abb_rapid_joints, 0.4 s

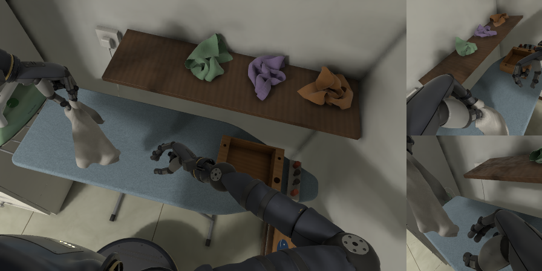R joints 79 67 -114 121 127 -8 0, 395 -103 1080, -30 72 -62, 92 38 0, 25, tips 15 26 124, 23 67 126, 7 67 125, -10 41 66, -22 39 59. L joints 54 46 -32 126 80 -87 38, 432 114 1253, -19 -29 -94, -84 55 0, 0, tips 14 -42 125, 19 -52 126, 6 -46 124, -10 -43 56, -22 -41 51. Torso joints 867. Base. Camera 120 -253 1833, 47 5 -88, 22 -97 7
T_ROB_R: MoveAbsJ [79.1,67.5,-113.9,121.5,127.1,-8.5,0.5], vmax, fine, tool0;
T_ROB_R: g_MoveTo 25.4;
T_ROB_R: Set_thumb [15.0,26.3,124.2];
T_ROB_R: Set_index [23.5,66.7,125.6];
T_ROB_R: Set_middle [6.5,66.9,125.3];
T_ROB_R: Set_ring [-9.8,40.7,65.6];
T_ROB_R: Set_little [-21.7,39.4,59.1];
T_ROB_L: MoveAbsJ [53.7,45.8,-31.6,126.4,80.0,-87.1,38.1], vmax, fine, tool0;
T_ROB_L: g_MoveTo 0.0;
T_ROB_L: Set_thumb [14.2,-41.6,124.8];
T_ROB_L: Set_index [19.1,-52.2,126.1];
T_ROB_L: Set_middle [5.8,-46.4,124.3];
T_ROB_L: Set_ring [-10.0,-42.5,56.2];
T_ROB_L: Set_little [-21.7,-41.5,50.8];
Set_torso [867.2];
Set_base [0.0,0.0,0.0];

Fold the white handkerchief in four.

T_ROB_R: MoveAbsJ [79.3,66.0,-115.8,121.9,126.6,-3.7,2.9], vmax, fine, tool0;
T_ROB_R: g_MoveTo 25.5;
T_ROB_R: Set_thumb [15.0,26.4,124.3];
T_ROB_R: Set_index [23.5,66.6,125.6];
T_ROB_R: Set_middle [6.5,66.8,125.3];
T_ROB_R: Set_ring [-9.8,40.7,65.8];
T_ROB_R: Set_little [-21.2,39.4,58.6];
T_ROB_L: MoveAbsJ [54.5,44.0,-31.5,120.1,88.3,-88.0,23.0], vmax, fine, tool0;
T_ROB_L: g_MoveTo 0.3;
T_ROB_L: Set_thumb [17.9,-66.6,113.9];
T_ROB_L: Set_index [20.0,-36.6,119.8];
T_ROB_L: Set_middle [5.1,-37.3,118.9];
T_ROB_L: Set_ring [-10.2,-42.8,56.1];
T_ROB_L: Set_little [-21.4,-41.5,50.7];
